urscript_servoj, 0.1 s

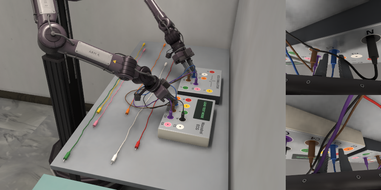R joints 26 29 -57 69 -19 -11 38, 566 -77 75, 52 48 -71, -68 73 0, 22. L joints 21 43 -60 77 -5 -16 55, 563 209 75, 66 -25 -71, 36 93 0, 22. Torso joints 913. Base. Camera 888 -1051 751, -37 76 -54, 90 43 0
servoj([0.4521, 0.5098, -0.9966, 1.2054, -0.3357, -0.1993, 0.6660]) # right
rq_move(203) # right
servoj([0.3745, 0.7501, -1.0464, 1.3498, -0.0911, -0.2843, 0.9668]) # left
rq_move(203) # left
set_torso([0.913])
set_base([0.000, 0.000, 0.0000])

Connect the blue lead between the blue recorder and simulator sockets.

servoj([0.4438, 0.5310, -0.9905, 1.2454, -0.3368, -0.2150, 0.6715]) # right
servoj([0.3627, 0.7905, -1.0326, 1.4167, -0.1025, -0.3107, 0.9818]) # left
set_base([0.000, 0.000, -0.0001])
